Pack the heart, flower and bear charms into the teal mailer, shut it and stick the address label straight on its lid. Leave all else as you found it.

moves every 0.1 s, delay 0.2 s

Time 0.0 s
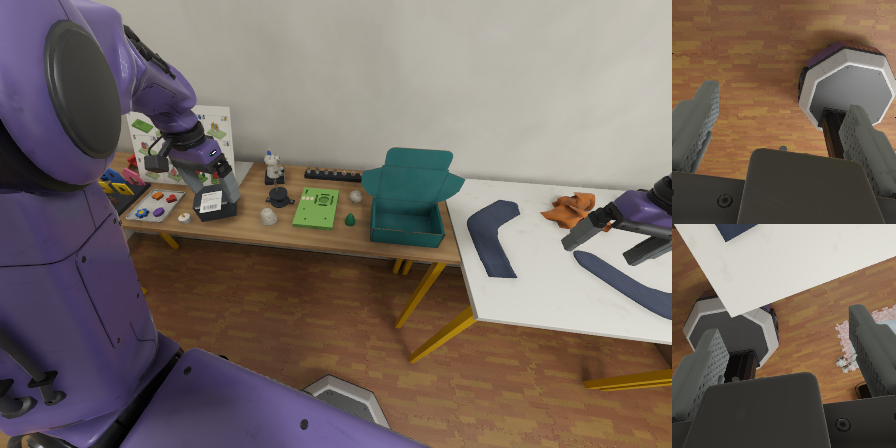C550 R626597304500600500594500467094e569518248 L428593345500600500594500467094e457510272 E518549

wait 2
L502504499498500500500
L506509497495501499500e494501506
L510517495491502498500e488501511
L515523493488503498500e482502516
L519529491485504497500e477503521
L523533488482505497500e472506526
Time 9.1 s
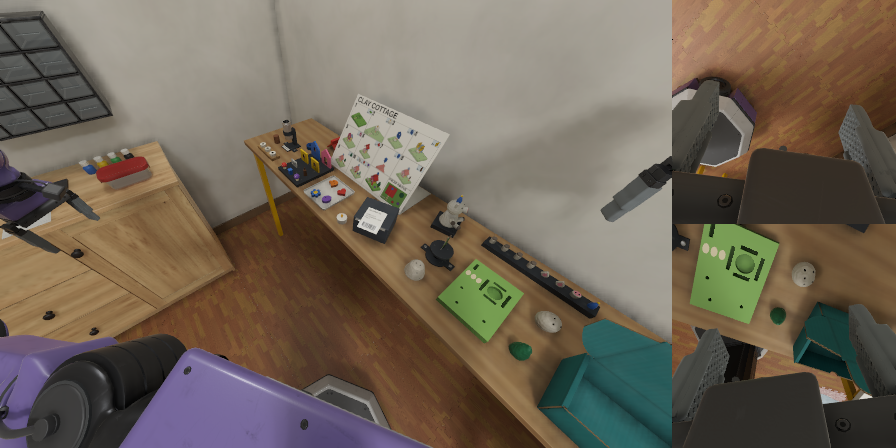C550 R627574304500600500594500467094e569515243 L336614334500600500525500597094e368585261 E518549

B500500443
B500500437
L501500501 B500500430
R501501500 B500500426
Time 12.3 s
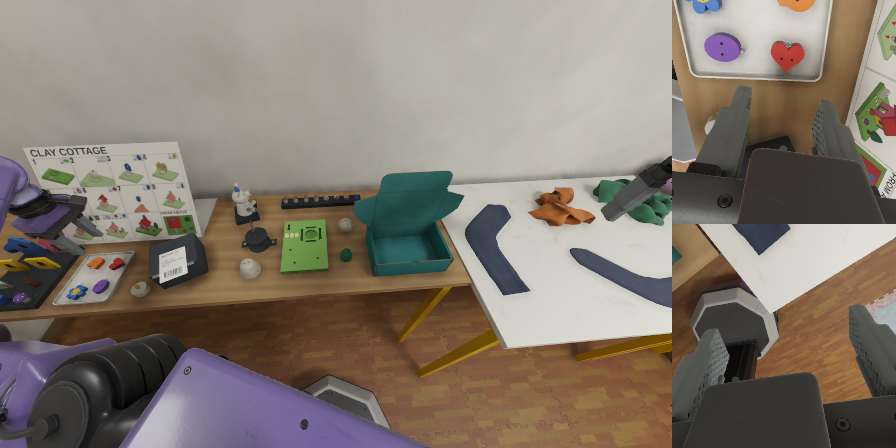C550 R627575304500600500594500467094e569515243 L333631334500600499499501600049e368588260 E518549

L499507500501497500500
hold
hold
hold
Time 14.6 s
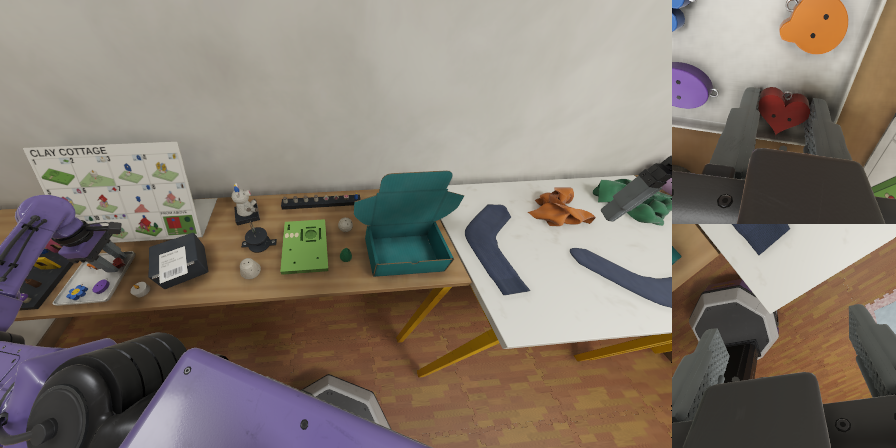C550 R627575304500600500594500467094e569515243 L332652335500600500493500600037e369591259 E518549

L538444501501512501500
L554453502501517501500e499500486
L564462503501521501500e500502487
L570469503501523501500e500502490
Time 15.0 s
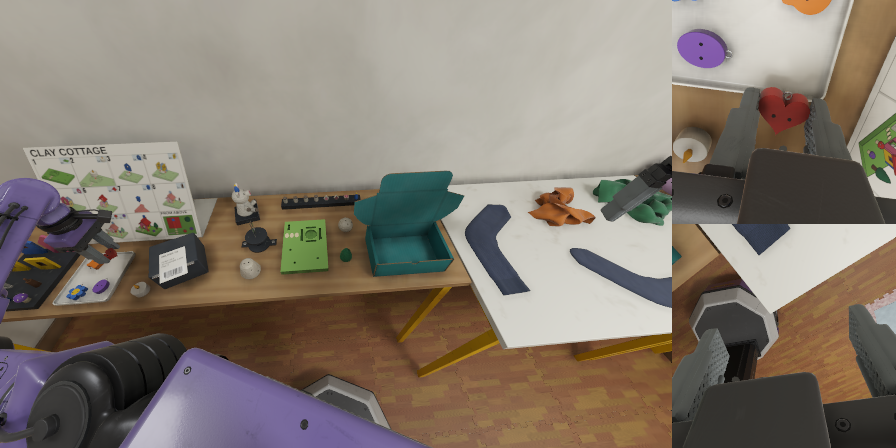C550 R627575304500600500594500467094e569515243 L342634335499600502503498600037e368590255 E518549

L573472503502524501500
L575475502502524500500
L576477502502524500500
L577481503502524500500
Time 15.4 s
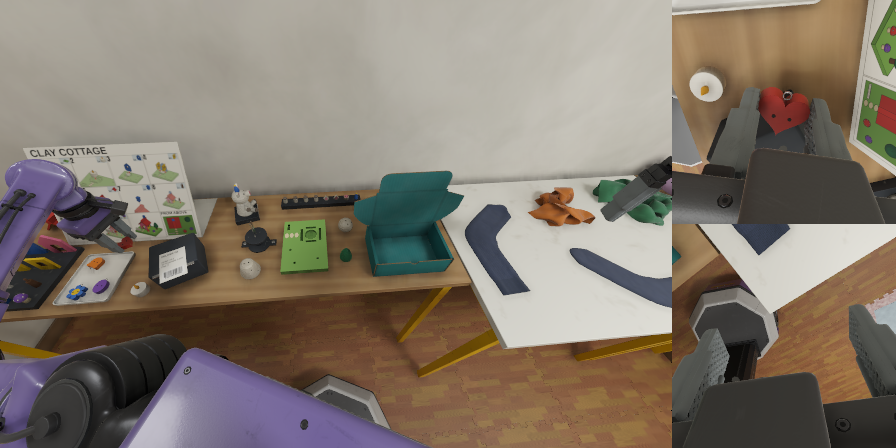C550 R627575304500600500594500467094e569515243 L364625336498600504528496596037e368590252 E518549

L578485503502524500500
L579488503502524500500
L579492503502524500500
L580495503502524501500
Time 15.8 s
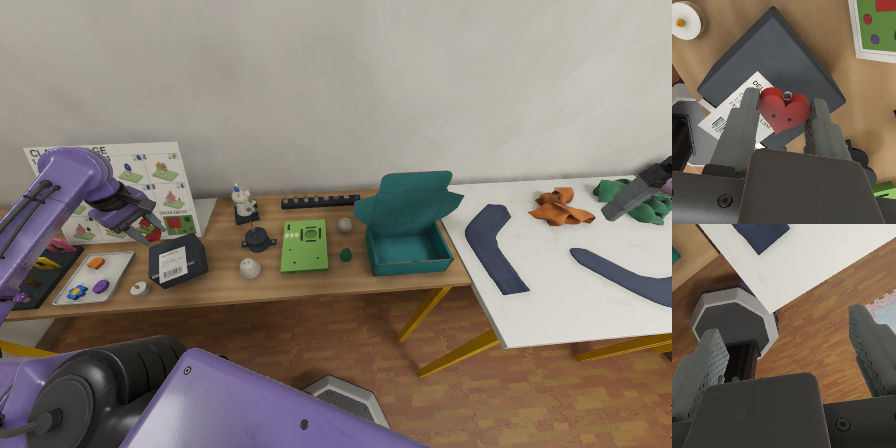C550 R627574304500600500594500467094e569515243 L384619337499600507548495587037e368587255 E518549

L580497502502524501500
L580499502502524501500
L580500502502524500500
L580500503502525500500
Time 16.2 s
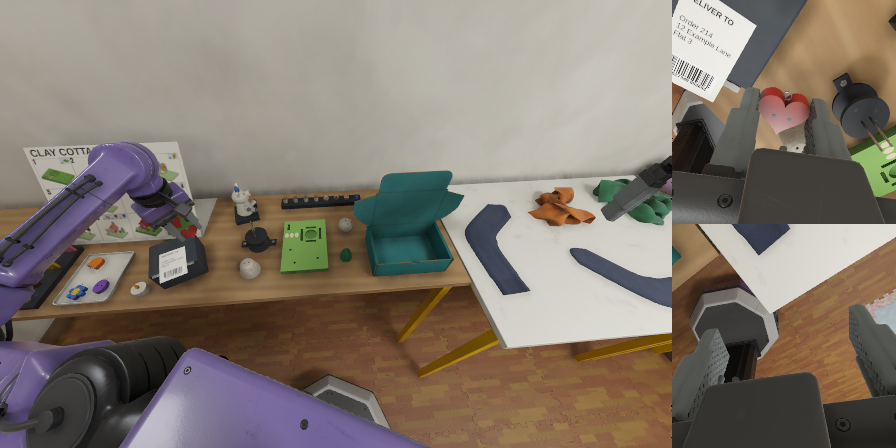C550 R627574304500600500594500467094e569515243 L409618337499600509569494572037e368584264 E518549

L580500503502525500500
L580500503502525500500
L580500502502525500500
L580500502503525500500
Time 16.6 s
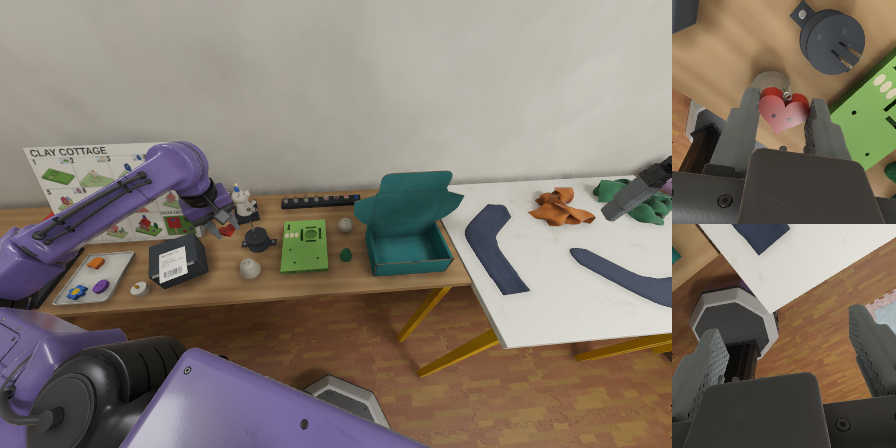C550 R627574304500600500594500467094e569515243 L433618338501599511585493552037e373578279 E518549

L581500502503525500500
L580500502503525501500
L581500502502525501500
L581500502502524500500
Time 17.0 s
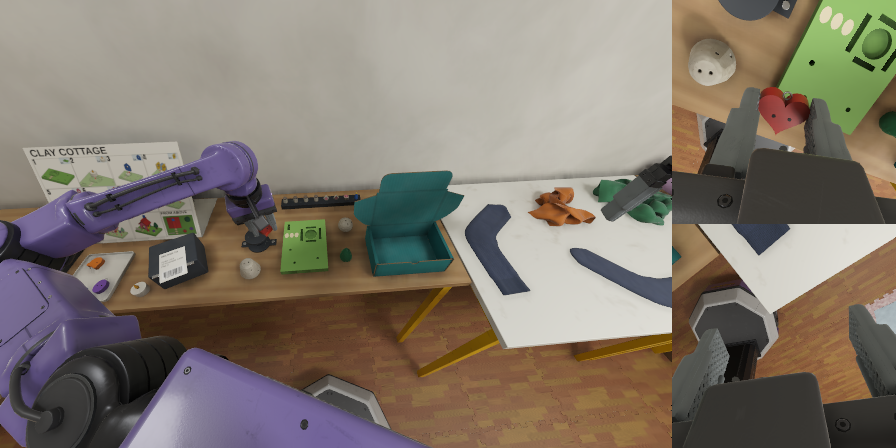C550 R627574304500600500594500467094e569515243 L458618339503599514596493527037e383570296 E518549

L581501503503524500500
L580502502503524500500e562488541
L580503502503524500500e563492536
L580504502503524500500e567497532
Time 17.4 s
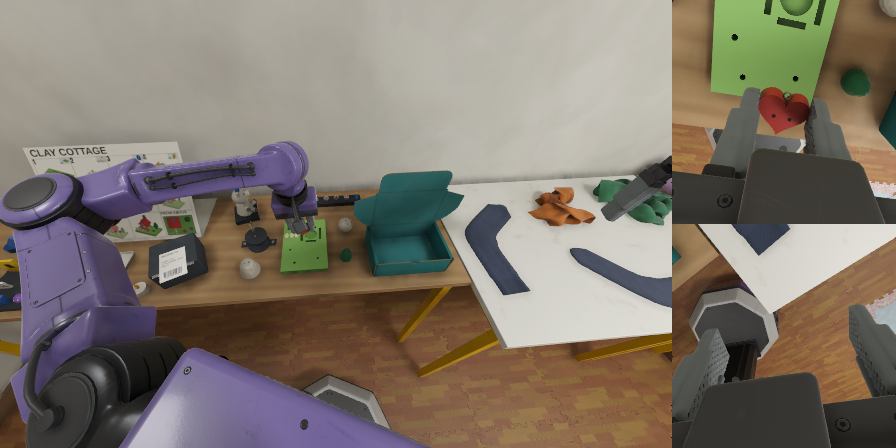C550 R627575304500600500594500467094e569515243 L482618339505599515600494502037e401563310 E518549

L581505502503524500500e568500527
L581507502502524500500e569504522
L581509502502524500500e571508517
L580511502503524500500e572512512
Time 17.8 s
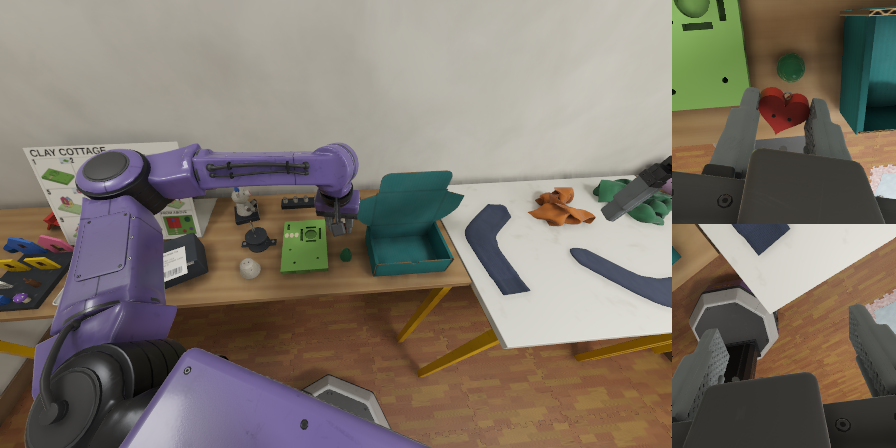C550 R627574304500600500594500467094e569515243 L510619340509598515596496473037e422562319 E518549

L580512502503524500500e573516507
L579512501503524500500e572517501
L579512502503524500500e573520495
L579512501503524500500e574520488
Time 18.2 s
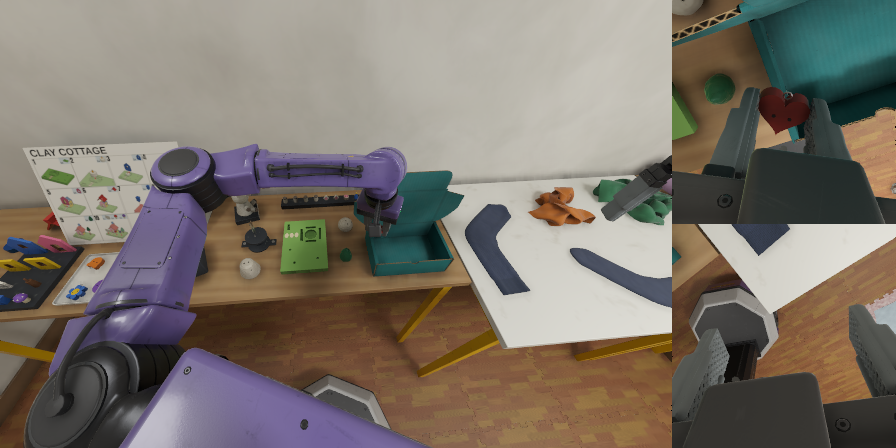C550 R627575304500600500594500467094e569515243 L532622341511598515588497452037e445566322 E518549

L575512501503523500500e571518482
L555509500503517500500e553515484
L532506500e531508489
hold
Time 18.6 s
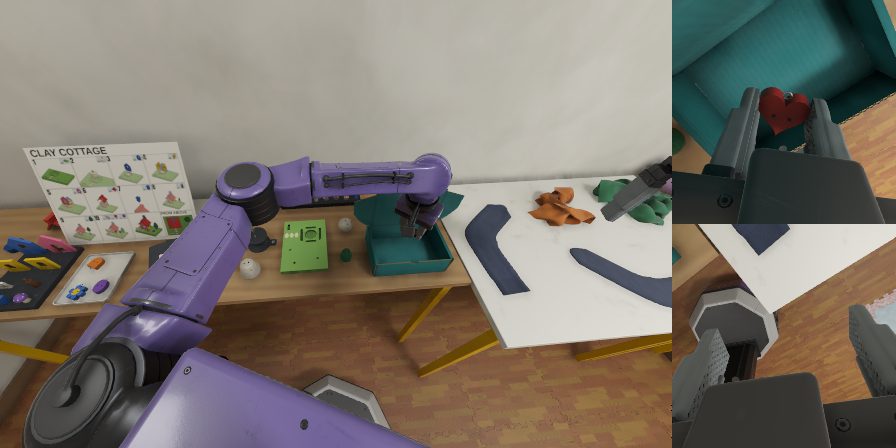C550 R627575304500600500594500467094e569515243 L557626341514598514571500430037e467572317 E518549

hold
hold
hold
hold
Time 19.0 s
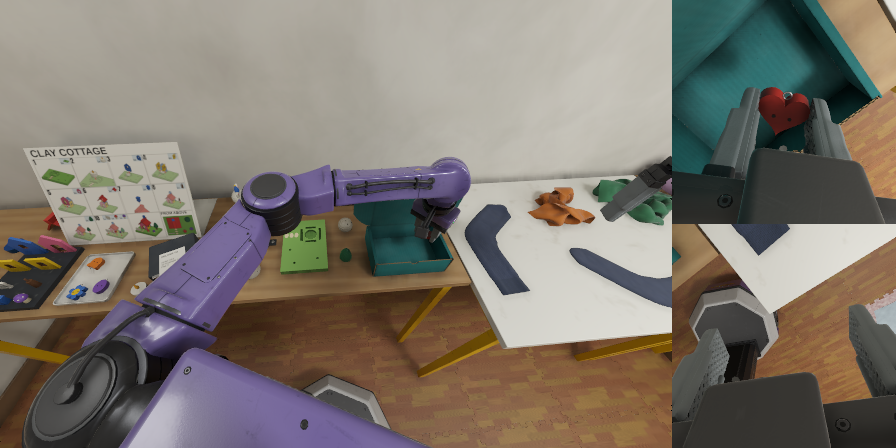C550 R627575304500600500594500467094e569515243 L561627341515598515569500428037e470573316 E518549

hold
L500499500
L501499500
hold
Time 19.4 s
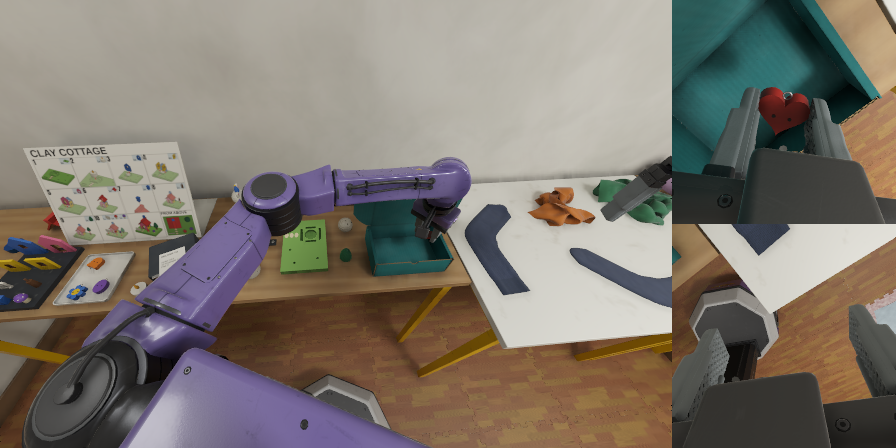C550 R627575304500600500594500467094e569515243 L561627341515598515569500428037e470573316 E518549

hold
hold
hold
L499521502
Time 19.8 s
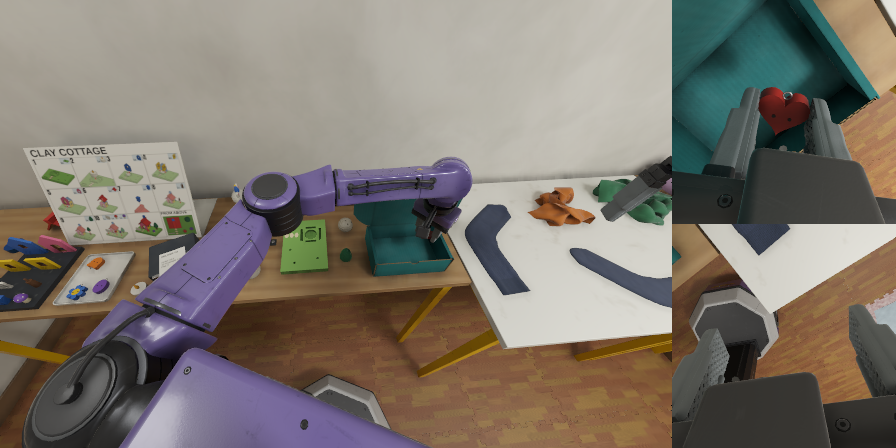C550 R627575304500600500594500467094e569515243 L561627341515598515569500428037e471573316 E518549

L499542503e500521501
L499559503e502530500
Re500500500 L499561502e502531499
L500551500e503526498
L499539500500500500512
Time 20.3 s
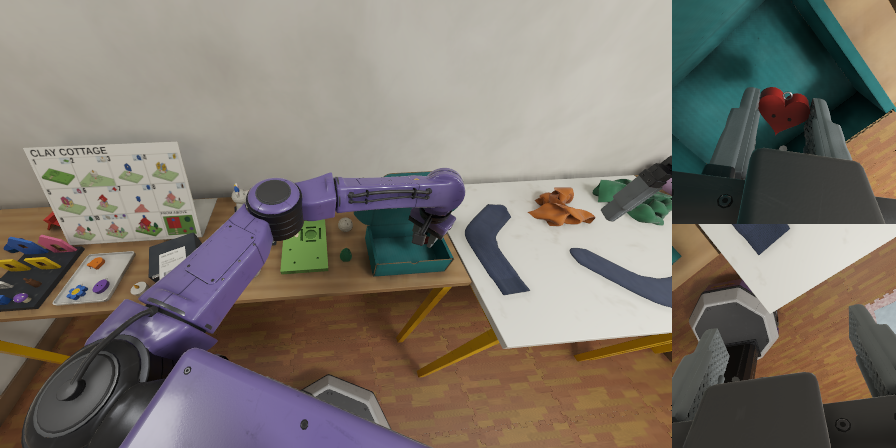C550 R627574304500600500594500467094e569515243 L561639342515598515569500428037e471579316 E518549

L500523499
L500512500
L500504500
hold
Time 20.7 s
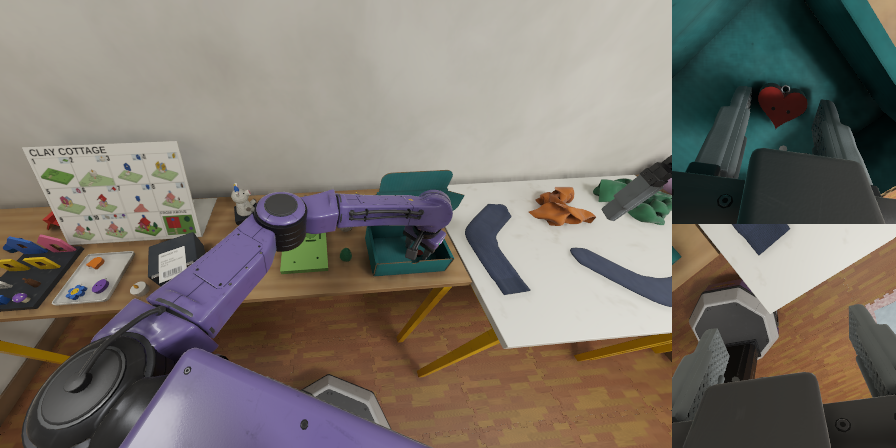C550 R627574304500600500594500467094e569515243 L561651341515598514569500428049e472584315 E518549

hold
hold
hold
L500477500
L498454500e495478504
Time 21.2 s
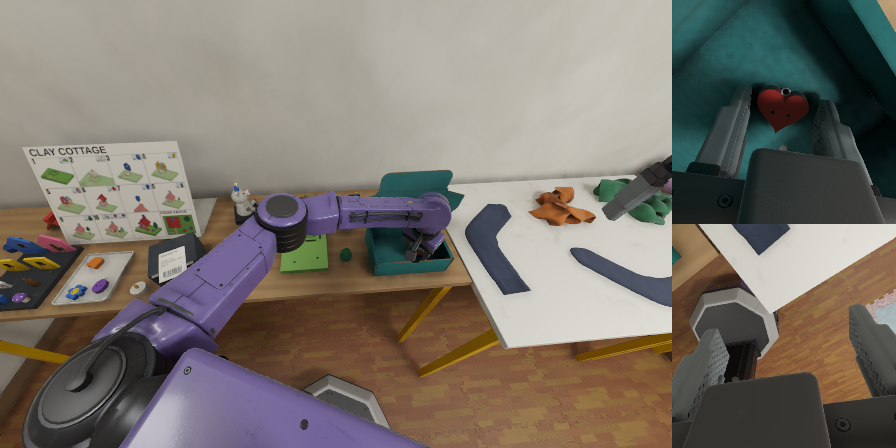C550 R627574304500600500594500467094e569515243 L561651342515598514569500428049e472584315 E518549

L490437499500499500500e484469507
L478435498499498500500e474466510
Re500499500 L460447496499496500500e457470514
L444461495498494501500e443475515
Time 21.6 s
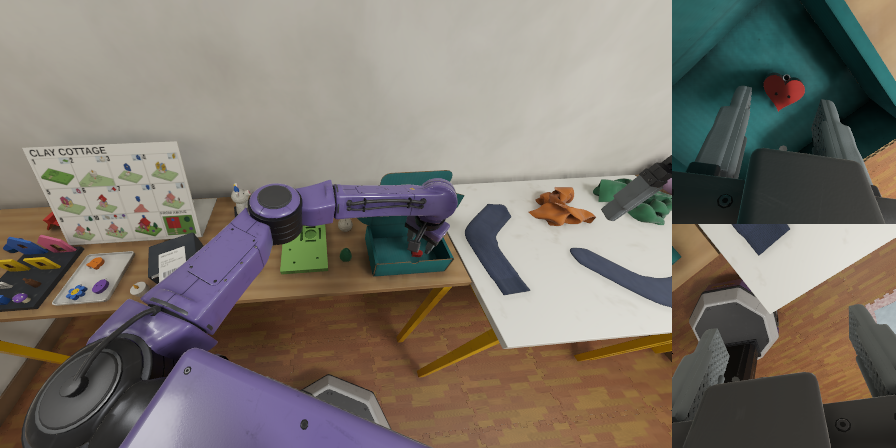C550 R627574304500600500594500467094e569514243 L557633341515598515570500428049e468576317 E518549

L432473494498493501500e434481514
L426480493498492501500e429483509
L424483493498492501500e427484503
L424484493497492501500e429488498
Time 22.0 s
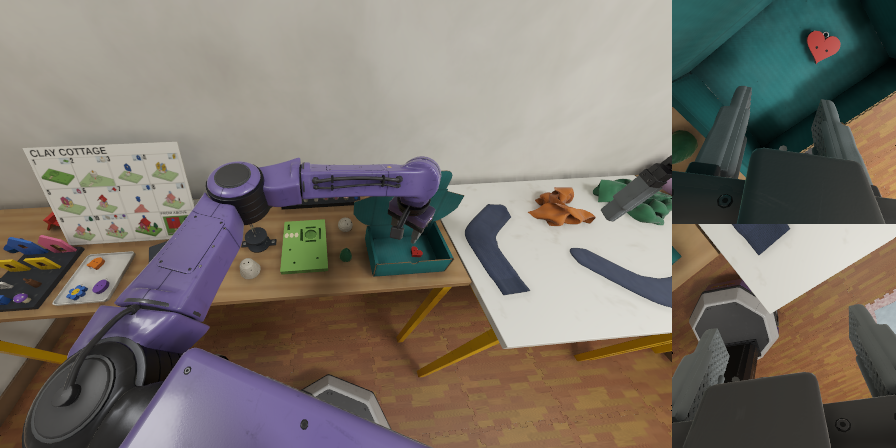C550 R627575304500600500594500467094e569515243 L540625340514598514574499433049e449570322 E518549

L423486492497492502500e428489492
L423487492497492502500e430492487
L422490492497492502500e431496482
L422492492497492502500e430498476
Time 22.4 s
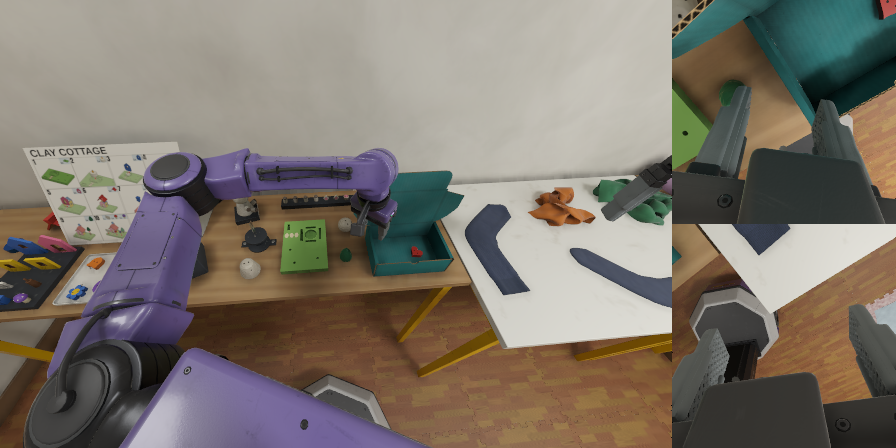C550 R627575304500600500594500467094e569515243 L514620338512598514580498440049e427566321 E518549

L423495491497491501500e432502471
L423497491497492501500e434507466
L423499490497492501500
L422500490498492502500
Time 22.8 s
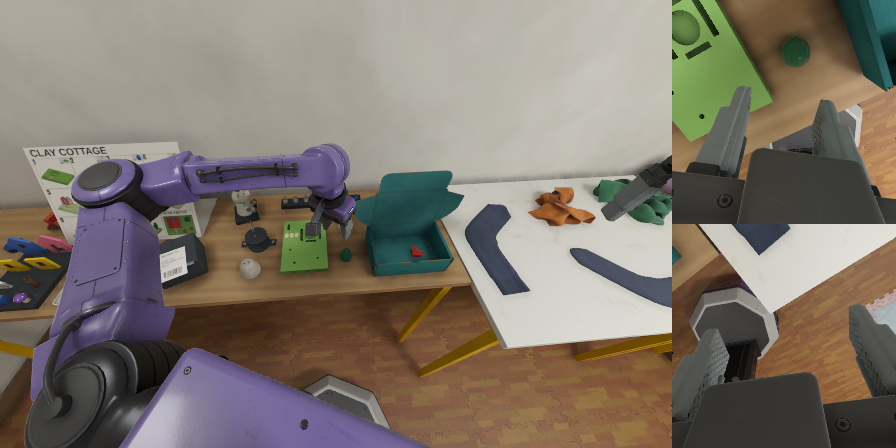C550 R627575304500600500594500467094e569515243 L490618336510599512585497448049e405566313 E518549

L422501490498492502500
L422501490498492502500
L422501490497492502500
L422501490497492501500
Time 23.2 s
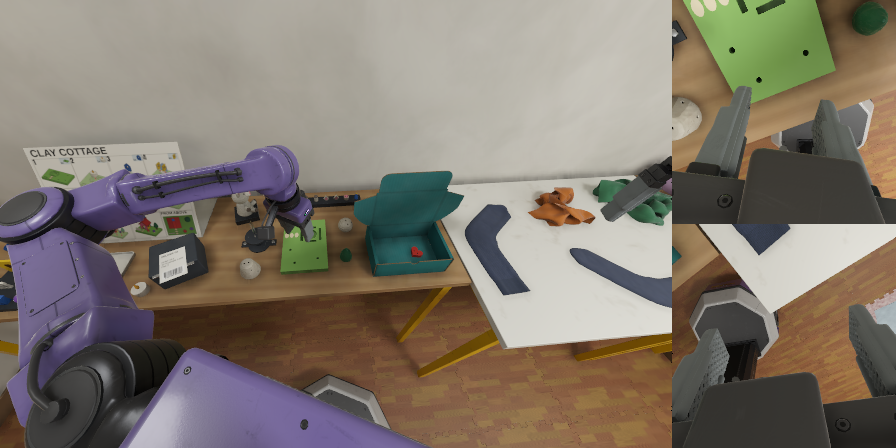C550 R627575304500600500594500467094e569515243 L465618334508599511589498455049e385570298 E518549

L422501490497492501500
L423501490497492501500
L423501490497492502500
L423501490497492502500e483520440
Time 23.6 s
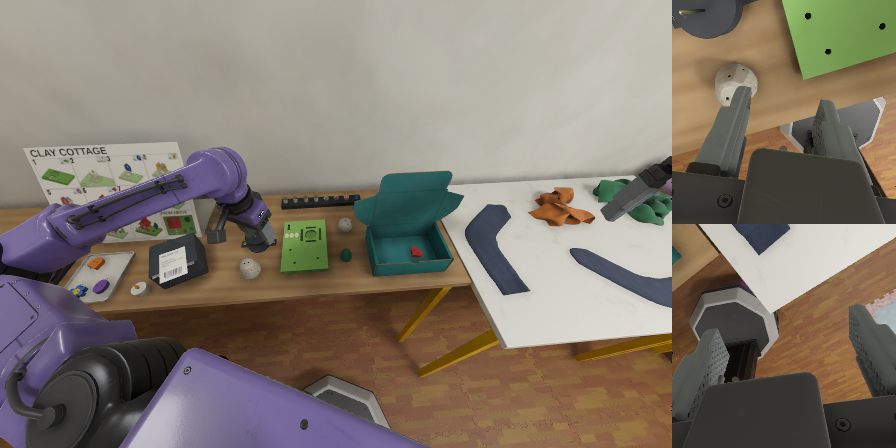C550 R627575304500600500594500467094e569515243 L441618331507599509593497463049e373577279 E518549

L422501490498491502500
L421501490498491502500
L421501490498492502500
L422501490497492501500
